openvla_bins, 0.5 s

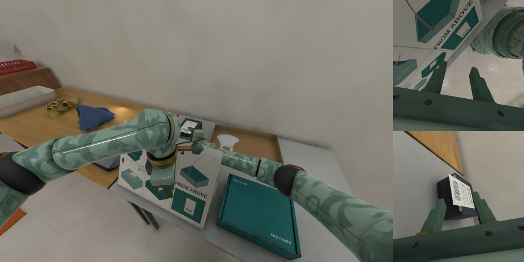R -39 14 719, -40 -34 85, 16 -94 -30, 48. L -79 163 391, 0 80 60, 7 60 -80, 42. Base. Head -12 40. Camera 1337, 0 -77 -64

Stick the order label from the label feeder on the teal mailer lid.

125 122 145 128 128 128 112 128 128 128 128 128 128 96 128 128 128 128 128
